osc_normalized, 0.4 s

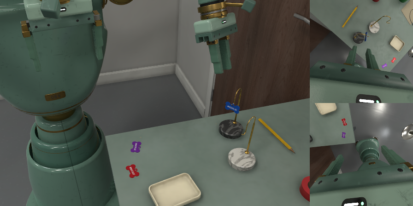R 410 40 268, 0 0 -100, 0 -100 0, 110. L 426 397 176, 41 7 -91, 41 -91 11, 27. Camera 978 -9 570, -74 30 -61, 38 92 0

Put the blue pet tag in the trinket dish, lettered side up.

[0.000, 0.000, 0.000, 0.000, 0.000, 0.000, -1.00, 0.169, -0.042, -0.195, -0.037, -0.183, 0.170, 0.56]
